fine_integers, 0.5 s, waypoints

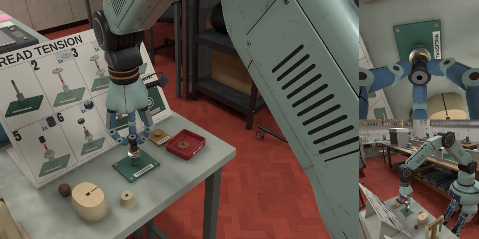R 568 19 93, 1 0 -100, -91 42 -1, 21, tips 0 -18 147, 17 9 147, -16 10 147. Base. Camera 35 195 527, 71 -40 -58, -50 -87 -1
56779,1885,9311,-16915,26396,-54,2140,0,-1817,14652,1658,888,14676,-1614,1025,14669,0,0,0

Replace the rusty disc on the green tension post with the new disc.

56787,1894,9368,-556,31328,20,673,0,-827,14202,209,235,13927,-252,119,13921,-56,10,0
